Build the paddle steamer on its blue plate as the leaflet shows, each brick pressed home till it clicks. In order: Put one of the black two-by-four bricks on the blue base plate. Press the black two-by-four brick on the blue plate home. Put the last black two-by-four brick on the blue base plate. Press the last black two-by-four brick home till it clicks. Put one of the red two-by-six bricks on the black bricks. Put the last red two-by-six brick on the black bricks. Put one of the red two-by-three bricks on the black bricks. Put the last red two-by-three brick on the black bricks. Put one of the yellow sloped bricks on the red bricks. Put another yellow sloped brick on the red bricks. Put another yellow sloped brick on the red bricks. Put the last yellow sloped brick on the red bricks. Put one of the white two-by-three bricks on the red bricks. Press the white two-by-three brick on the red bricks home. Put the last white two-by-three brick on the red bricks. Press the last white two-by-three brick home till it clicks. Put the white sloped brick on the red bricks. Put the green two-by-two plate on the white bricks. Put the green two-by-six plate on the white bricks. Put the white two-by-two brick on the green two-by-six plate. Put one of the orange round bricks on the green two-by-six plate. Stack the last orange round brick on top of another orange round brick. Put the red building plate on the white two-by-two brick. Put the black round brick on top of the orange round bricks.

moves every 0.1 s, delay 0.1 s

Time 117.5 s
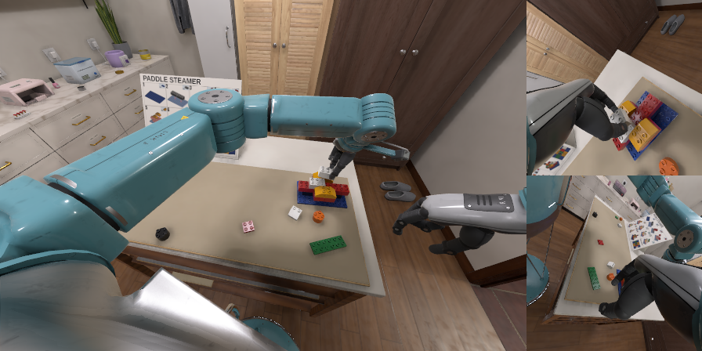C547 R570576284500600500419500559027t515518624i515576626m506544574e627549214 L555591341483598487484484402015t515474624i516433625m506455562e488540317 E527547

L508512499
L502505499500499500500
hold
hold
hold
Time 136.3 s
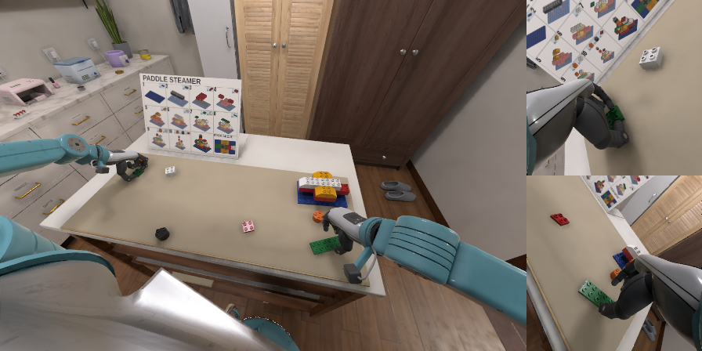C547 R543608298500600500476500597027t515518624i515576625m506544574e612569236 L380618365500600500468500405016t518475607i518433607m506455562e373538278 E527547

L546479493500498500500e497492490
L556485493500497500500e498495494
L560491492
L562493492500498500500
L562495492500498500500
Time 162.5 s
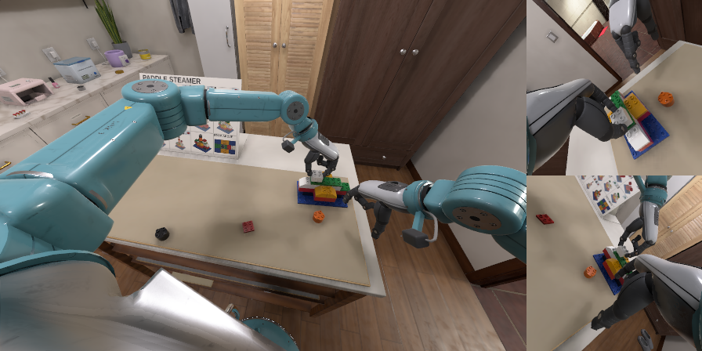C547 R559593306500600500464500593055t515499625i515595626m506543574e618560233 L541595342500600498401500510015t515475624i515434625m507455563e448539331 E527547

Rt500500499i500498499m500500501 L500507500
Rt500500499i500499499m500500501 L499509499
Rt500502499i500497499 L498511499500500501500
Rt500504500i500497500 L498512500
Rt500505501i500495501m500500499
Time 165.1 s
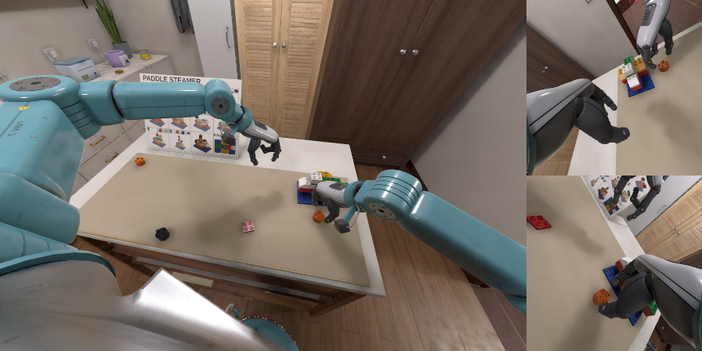C547 R541607318500600500463500593027t515517625i515576625m506543574e604569247 L494590353500600499407499462027t515482624i515424625m507457574e402534317 E527547

L438508514500482500500e462505469
L437508514500482501500
L437508514500482501500
L438508515500482501500
L438507515500482500500
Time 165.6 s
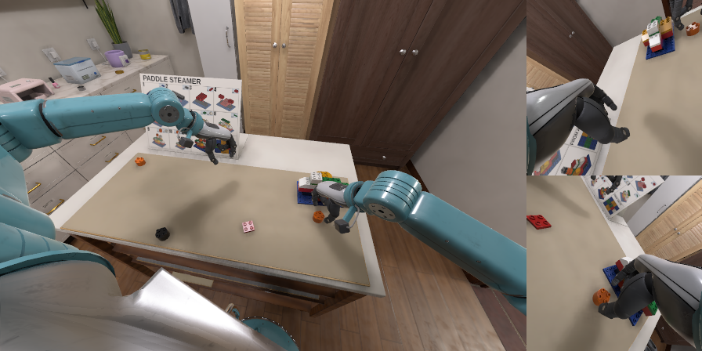C547 R541608318500600500463500593027t515517625i515576625m506543574e604569247 L463594360500600499423500436027t515482624i515424625m507456574e386537303 E527547

L438507514500481500500
L437508514500481501500
L437508515500482501500
L437508515500482501500e492503481
L438507514501482501500e493504484
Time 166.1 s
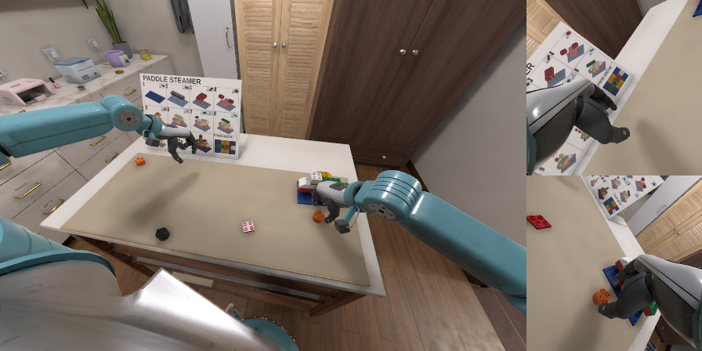C547 R541607318500600500463500593027t515517625i515576625m506543574e604569247 L429598368501600499449499414027t515482624i515424625m507456574e377538288 E527547

L438507514501482501500e494503488
Re500500499 L438507514500481501500e497502493
L438508514500481500500
L439509514501482500500
L443511513501483501500
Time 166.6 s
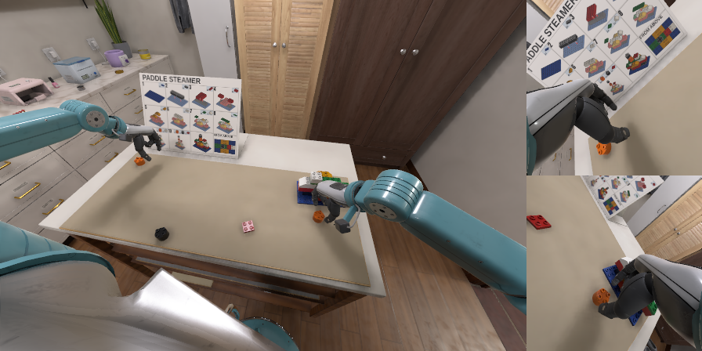C547 R541607318500600500463500593027t515517625i515576625m506543574e604569247 L395601375501600499482499402027t515482624i515424625m507456574e375539283 E527547

L457513510500487501500
L473514507500492501500
L488509504
hold
L500500500
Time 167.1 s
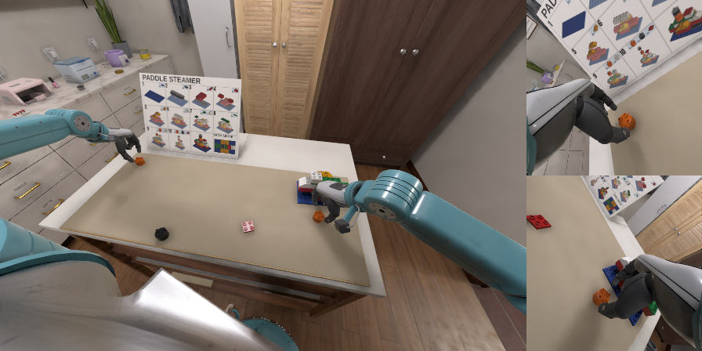C547 R541607318500600500463500593027t515517625i515576625m506543574e604569247 L375607379500600499502499400027t515482624i515424625m507456574e376539286 E527547

hold
R500501500
R500508500e500500498
R500515500t500504500i500498501
R500516500t500507500i500496501
R500512500i500495500
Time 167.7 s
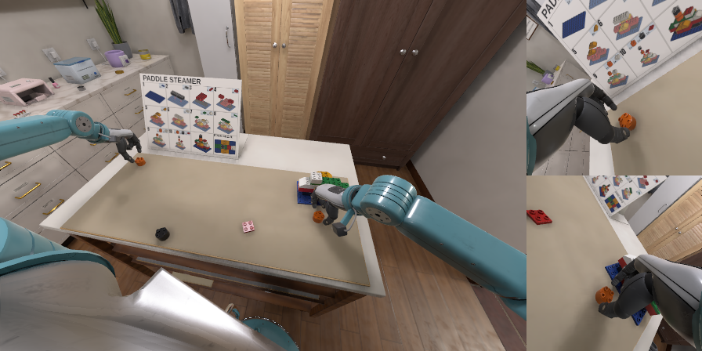C547 R541611318500600500463500593025t515519625i515575626m506543574e604570247 L375608379500600500501500400027t515482624i515424625m507456574e376539286 E527547

R500507500t500505500i500493500
Rt500505500i500493500
Rt500505500i500494500
Rt500504499i500495499
Rt501512497i502487496m500500498
R500498500t502520494i503479493m500500497
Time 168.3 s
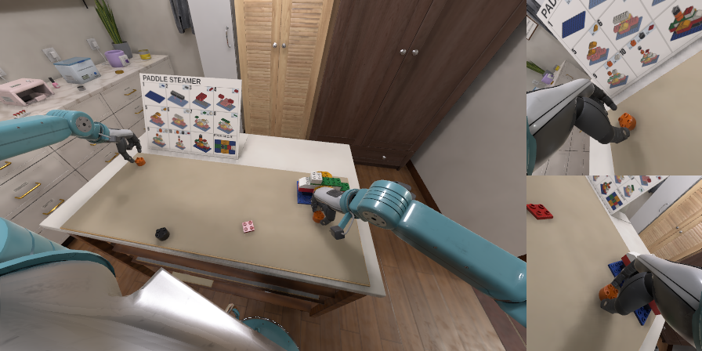C547 R541614318500600500463500593015t515525625i515569626m506543574e603571246 L375608379500600500501500400027t515482624i515424625m507456574e376539286 E527547

R500490500t502522493i503478493m500500497
R501479501500501500500t502523493i503478493m500500497
R502467504500505500500m500500497
R504459510500510500500i503477492m500500497
R511461522500517500500m500500497
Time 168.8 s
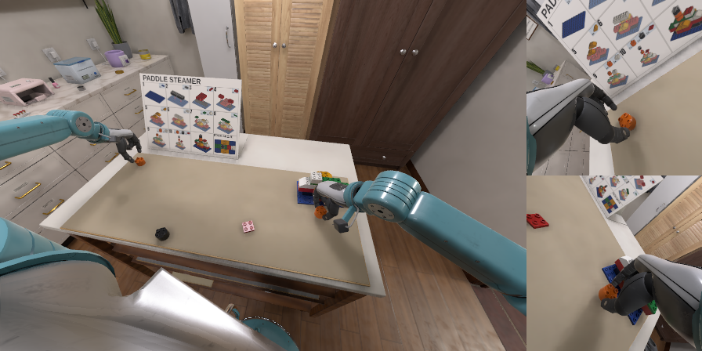C547 R542603319500600500468500595014t515527624i516567626m506543569e604566249 L375607379500600500501500400027t515482624i515424625m507456574e376539286 E527547

R517468534500522500500
R520480541500522500500m500500497e485482522
R520491541500520500500
R516502531500515499500
R510509519500510499500m500501498
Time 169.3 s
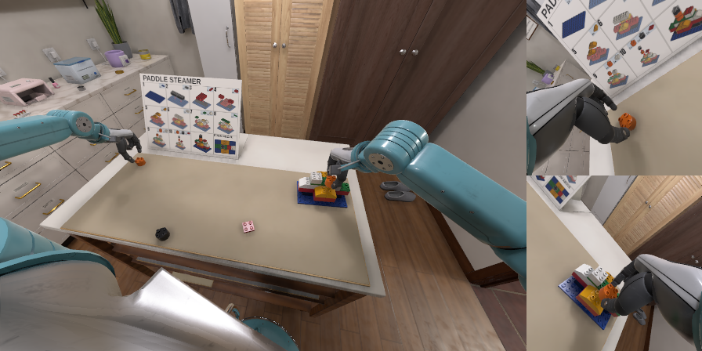C547 R550592336499600500501500600014t515527624i516567625m506543565e598559258 L375608380500600500501500400027t515482624i515424625m507456574e376539286 E527547

R504508509
R501503503501501500500
hold
hold
hold
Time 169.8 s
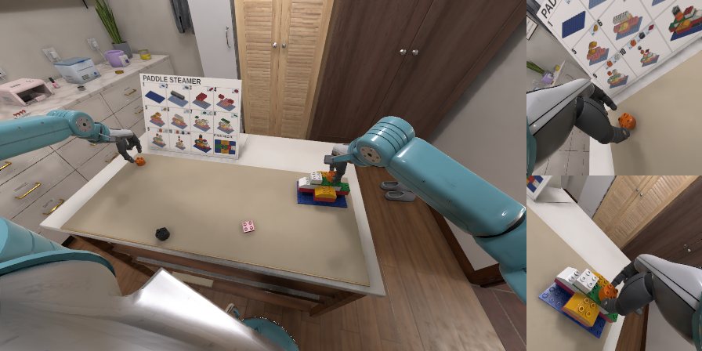C547 R552594341500600500510500600014t515527624i516567625m506544563e595559260 L375608379500600500501500400027t515482624i515424625m507456574e376539286 E527547

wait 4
R500502499500501499500
R500504499500502499500
R500505500500502499500
R500506500
R500507499
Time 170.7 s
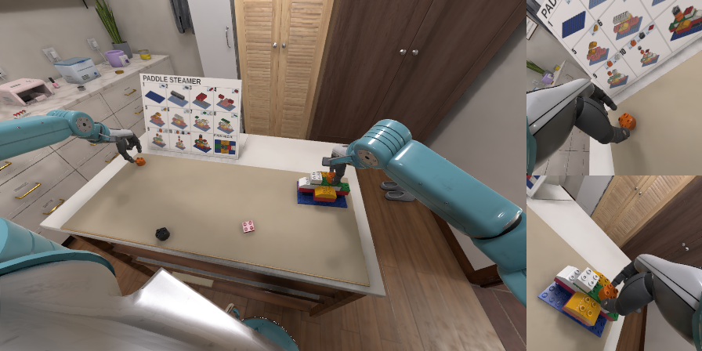C547 R552596341501600500512500599014t515527624i516567625m506544563e594560260 L375608379500600500501500400027t515482624i515424625m507456574e376539286 E527547

R501508499499500500500
R501511499
R501512498t503523493i502478493m500501499
R501510498
hold
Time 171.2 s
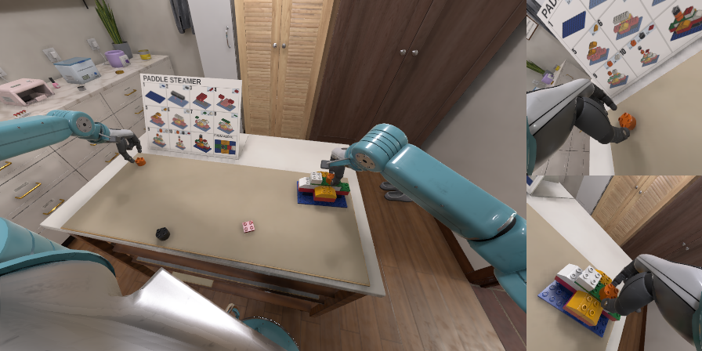C547 R552597341501600500512499599014t515527624i515567625m506545563e594561260 L375608380500600500501500400027t515482624i515424625m507456574e377539287 E527547

hold
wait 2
R501505499t502511497i502488497 L501508501
R500501500t501500500i500499500 L501516502t500497500i500503500
R500501500t500499500i500501500 L501517501t500495500i500505500
R500499500t500499500i500501500 L501512500i500505500
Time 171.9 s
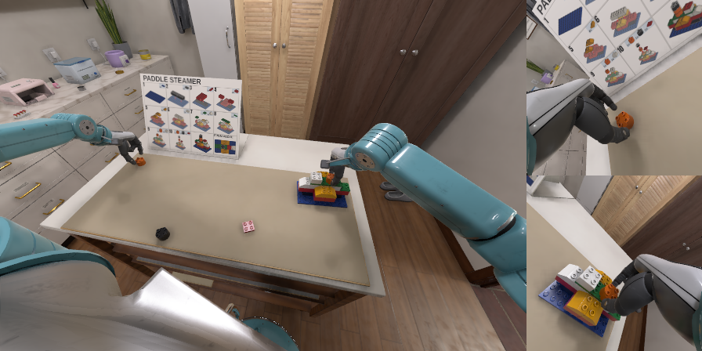C547 R552597341501600499512500599017t515525624i515568626m506545562e594561260 L375612380500600500502500400025t515481624i515426625m507456574e377539288 E527547

R500488498t500499500i500502500 Lt500496500i500505500
R499477494499499500500t500498500i500502500 Lt500496500i500505500
R495475475500494500500t500492500i500507500m500499504 Li500505500
R491480455500488501500t500493500i500506500m500498507e526496481 Lt500499500i500502500
R488491442500485501500m500498507e529502474 Lt500493498i501507498m500500499
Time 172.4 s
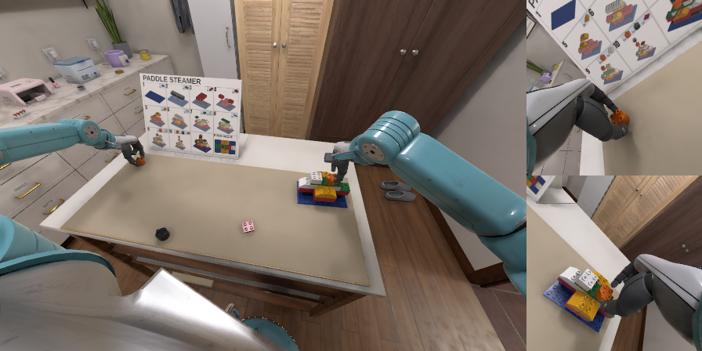C547 R551589336501600499509501600022t515522624i514573626m506545563e597558259 L376614380500600500501500400017t515476624i515432626m507456574e378539289 E527547

R487501438500484501500i501500500m500500506e527508471 L500499500t501485496i502515495m500500497
R487509438500483501500m500500505e524511469 L504490499t502478494i503521493
R488512441499484501500 L510480498m500500497
R491514454499488501500 L528476494m500500497
R494515471499493500500m500500501e506506487 L545479490500501500500t502479494m500500497e494501487
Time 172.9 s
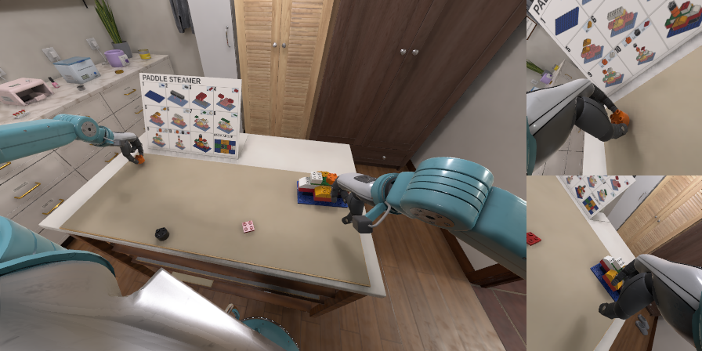C547 R544590302500600501478499597027t515517624i515576626m506543573e612563241 L379608379500600500502500400015t515474624i515434625m507456571e376538285 E527547

R497511487e502505492 L556485488m500500497
R499504496 L560490488500501500500
L561493486m500500497
L562494486499502499500
L562493487m500500497
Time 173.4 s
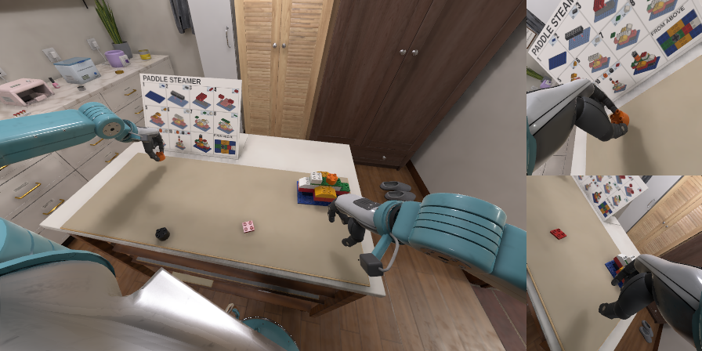C547 R543594297500600500474500597027t515517624i515576626m506543574e612565239 L410602372499600500500500400015t515474624i515434625m507456566e376538286 E527547

R500500501500499500500 L561493487
L561494486500501500500
L562493486500502500500m500499499
L562493487
L561493487e529494538
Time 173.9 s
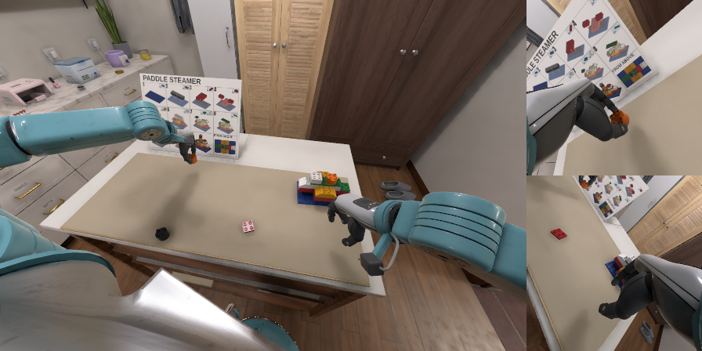C547 R543594297500600500473500596027t515517624i515576626m506543574e612564239 L440598366500600500497500400015t515474624i515434625m507456564e382538296 E527547

L561494486499501500500
L561492487500502500500
L562494486
L562493487500501499500
L562493487500502499500e554493530
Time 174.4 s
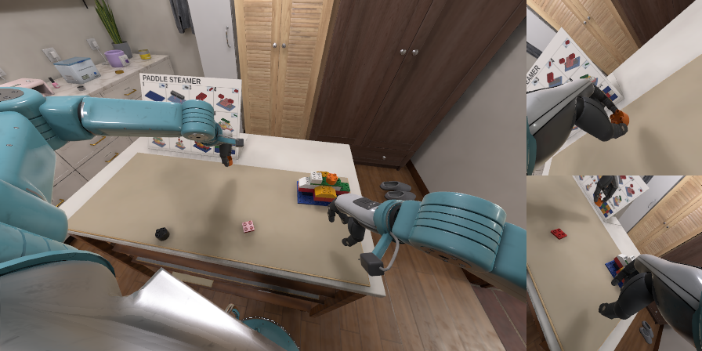C547 R543594297500600500473500596027t515517624i515576626m506543574e612564239 L476594358500600500495500400015t515474624i515434625m507455563e406535320 E527547

L561494486e555492525
L561493486500501500500e559494521
L561493486500501500500e560497516
R500500500 L561493487e561497510
L561492486500502499500e561496504
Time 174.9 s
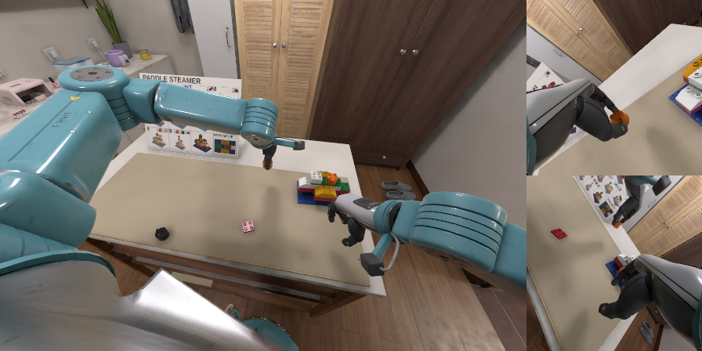C547 R543593297500600500473500596027t515517624i515576626m506543574e612564239 L509590351500600500493500400015t515474624i515434625m507455563e438531330 E527547

L561493486e560497499
L561494486e560498494
L560495487500501500500
L556497487500502500500
L543503490
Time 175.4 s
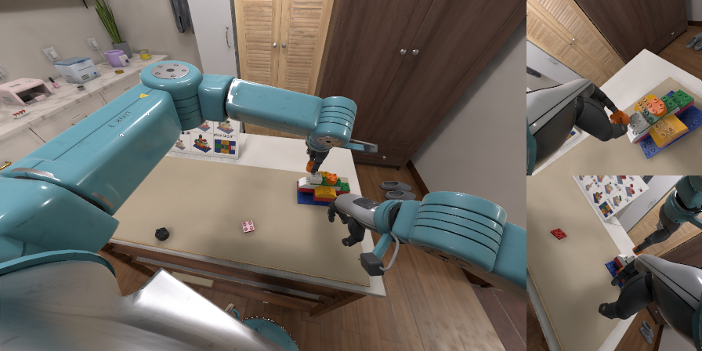C547 R543594297500600500473500596027t515517624i515576626m506543574e612564239 L542587343500600499491499400015t515474624i515434625m507455563e470531326 E527547

L527508494
L512506498
L503502500
hold
hold
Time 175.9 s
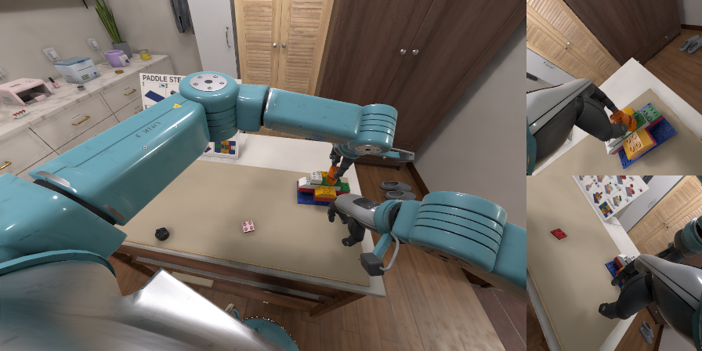C547 R543593297500600500473500596027t515517624i515576626m506543574e612564239 L552589341500600500490500401015t515474624i515434625m507455563e477533324 E527547

hold
L500500500
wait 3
Ri500502500
Rt500493501i499509501
Rt500483501i499519500
Rt500475499i500522499
Rt501478497i501519497
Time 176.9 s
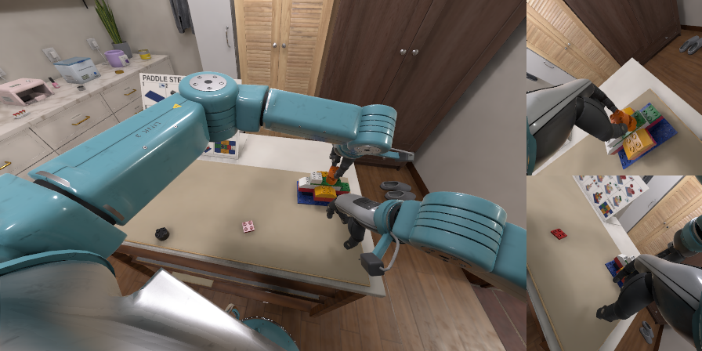C547 R543593297500600500473500596046t514506626i514591626m506543574e612564239 L552589341500600500490500401015t515474624i515434625m507455563e477533324 E527547

hold
hold
Rt500498500
hold
hold
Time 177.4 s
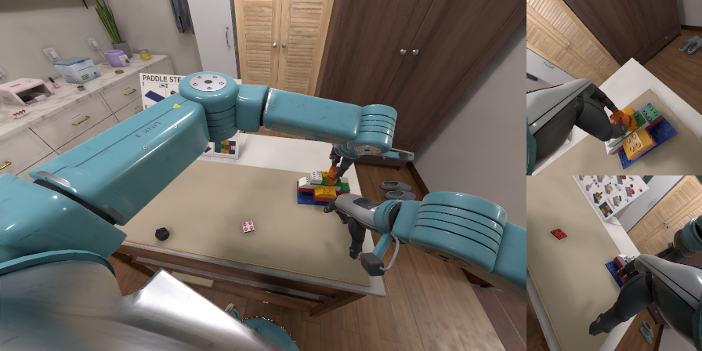C547 R543593297500600500473500596070t515488623i515602625m506543574e612564239 L552589341500600500490500401015t515474624i515434625m507455563e477533324 E527547

hold
Rt500505501i500495500 L501502500
Rt500510501i500490500 L501505501499501501500
Rt500511501i500491500 L501506500
Rt500503501i500500499 L500506500
Rt500511501i500496501m500500498 L500507500
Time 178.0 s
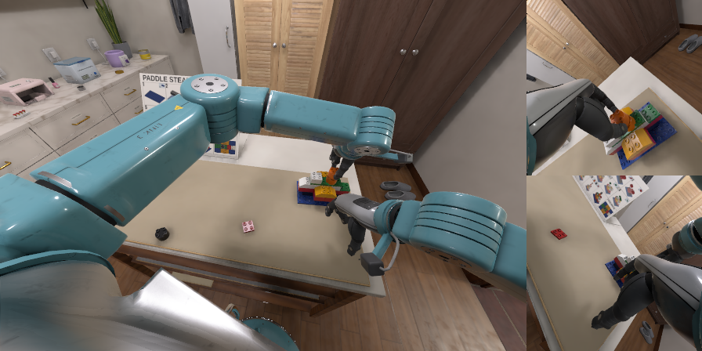C547 R543593297500600500473500596055t515497624i516591626m506543574e612564239 L553590341499600499489499401015t515474624i515434625m507455563e477534323 E527547

Rt500504500i500498500m500501500 L499508500
Rt500501499i500498499m500500501 L499510500
Rt500499499 L499511500499500501500e502501499
Rt500506500i500495500m500500499
Rt500501500i499500500m499500500
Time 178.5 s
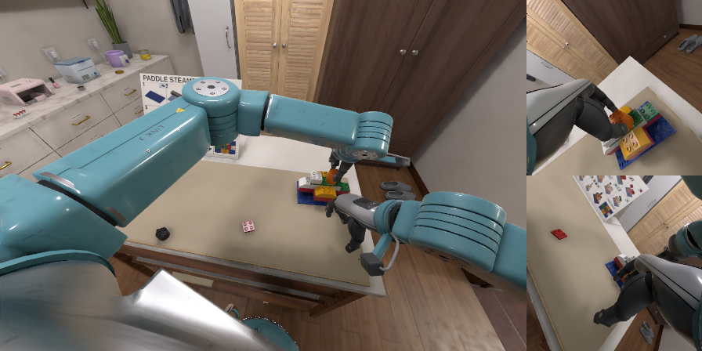C547 R543594297500600500473500596049t515503624i516590625m506543574e612565240 L553593342499600499489499401015t515474624i515434625m507455563e478535324 E527547

Ri500501500m499500500 Lt501479494
Rm500500501 L499509499
hold
Ri500501500
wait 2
L500505500t501489498i502510498
L500501500t500499500i500501500
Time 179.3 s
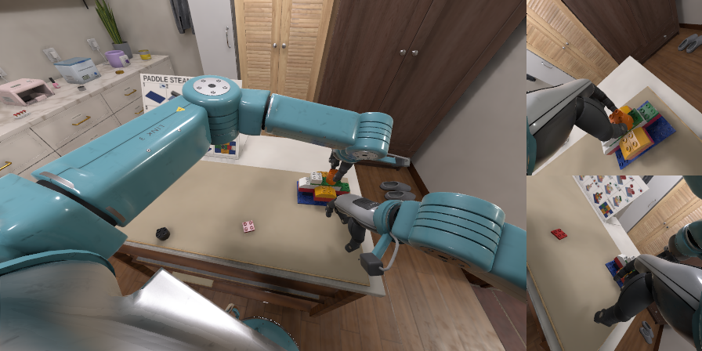C547 R543594297500600500473500596049t515503625i515590626m506544575e612565240 L553592342499600499489499401015t515474624i515434625m507455563e478535324 E527547

L500501500t500501500i500499500
L500499500t500501500i500499500
L497489500500502500500t500502500i500498500
L491479499500506500500t500502500i500498500
L473482497500517500500t500506500i500494500m500501504
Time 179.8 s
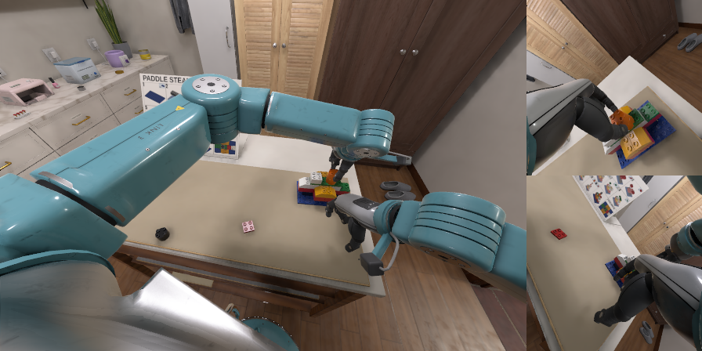C547 R543594297500600500473500596049t515503625i515590626m506544575e612564239 L552590341499600498488498401019t515477624i515431625m507455563e477534324 E527547

L455492495500528500500i500494500m500502507
L444502494500533500500m500502507e421498516
R498500500t500501499i500498497 L442508492500534500500m499500506e418501507
R490501502t500505494i500492488 L442511490499535500500m499499504
R479503505t501511486i501489483 L442511489499535500500
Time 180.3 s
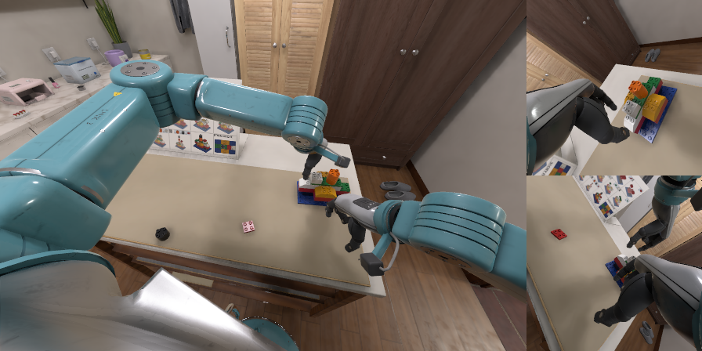C547 R543594297500600500473500596046t515504624i515588624m506544575e611565241 L527588338498600500438499421027t515482624i515425625m506457572e435532330 E527547

R464508509t501510484i501491487 L441511488499535500500m500500502
R453512512t499504491i500497494 L442511487499535500500
R448514513t500503494i500498498 L443511485499534500500
R446515513t500503498i500497499m500500499 L445510485499533500500
R446516513t500502498i500499500e454508528 L446509484499533500500
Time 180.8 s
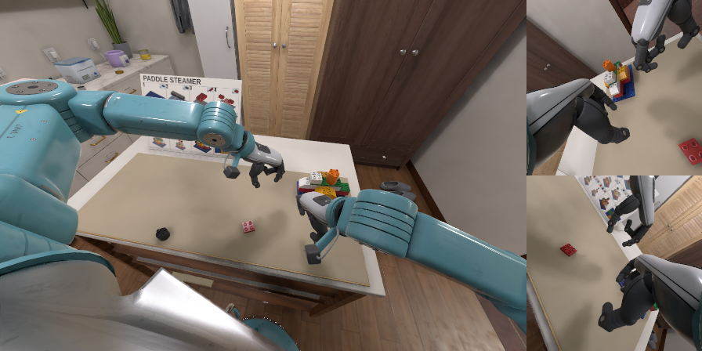C547 R521599303500600500473500596029t516516608i516576608m506544575e591571257 L496593330499600501404499474027t515482624i515424625m506457574e399536315 E527547

R446516513e454506524 L447509483499533500500
R448516513i500501500e455501521 L446510482499534501500
R450517512m500500501e457494519 L445509481499535501500
R461518510e467496512 L445509479499535500500
R475518507 L445509478499535500500
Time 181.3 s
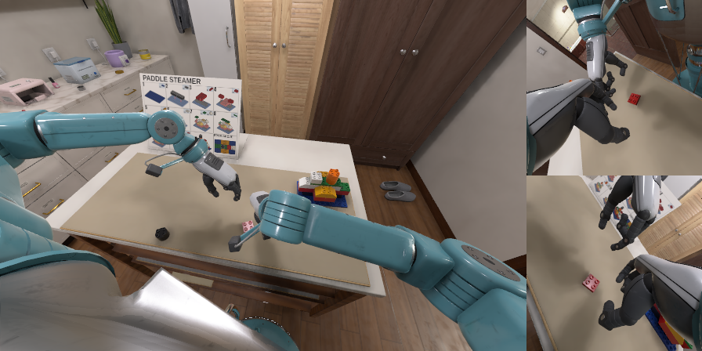C547 R492608309501600500473501596027t516518606i516576608m506544574e568570267 L467598321500600501406499535027t515482624i515424625m506457574e383538297 E527547

R488512503 L445509478499535501500
L445509477499535501500
L446510477499535501500
L448511478499534501500
L458513482499527502500
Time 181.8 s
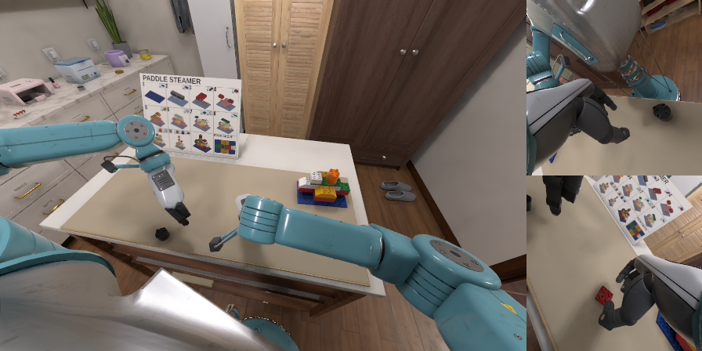C547 R488612310500600500473500596027t516518606i516576608m506544575e565572267 L438603308501600501446500584027t515482624i515424625m506457574e376538285 E527547

L472515488499518502500e496503493
L486512494499510501500
R500500501 L495505498
hold
hold
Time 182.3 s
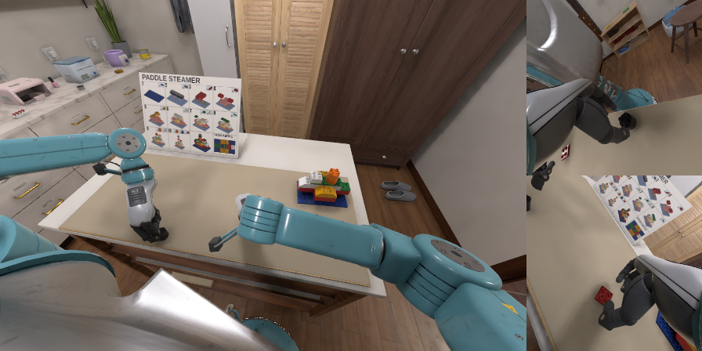C547 R488611310500600500473500596027t516518606i516576608m506544575e565571267 L428607303500600500467500594027t515482624i515424625m506457574e375538282 E527547

R500509500
R500518501
R500518501
R500515500t500503500i500497500
R500511500t501505500i501495500
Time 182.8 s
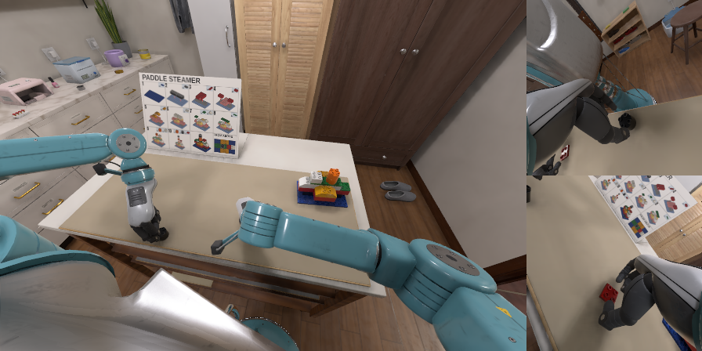C547 R487617311500600500473500596027t516518606i516576608m506544575e565574266 L428607303500600500467500594027t515482624i515424625m506457574e375538283 E527547

R500507500i501495500e500499498
Rt501503500i501495500
Ri500495500
Rt500501500i500495500
Rt500503500i500496501
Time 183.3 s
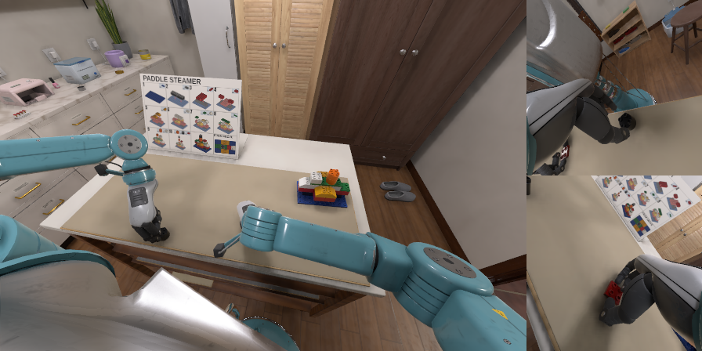C547 R487620311500600500473500596019t517523606i517569607m506544575e565575266 L428608304500600500467500594027t515482624i515424625m506457574e375538283 E527547

Rt501504500i501496501
Rt500501500i500499500
Rt500503498i500496498m500500498
Rt500507498i501493497m500500497
Rt500507498i501492497m500500497
Rt501508498i502491497m500500497
Rm500500497
